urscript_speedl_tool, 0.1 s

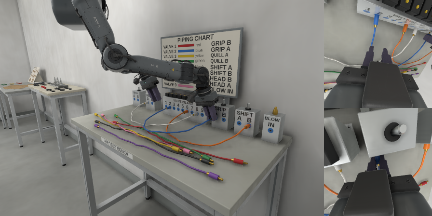R 227 286 856, 32 95 2, 68 -21 -70, 14. L -36 226 1021, 39 92 -6, 66 -32 -68, 27. Base. Camera 344, -1 26 96, 100 3 0

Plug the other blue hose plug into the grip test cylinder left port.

speedl(in_tool([0.004, 0.001, 0.001, 0.00, 0.00, 0.00]), a=5) # right
rq_move(255) # right
speedl(in_tool([0.000, 0.000, 0.000, 0.00, 0.00, 0.00]), a=5) # left
rq_move(183) # left
set_base([0.000, 0.000, 0.00])
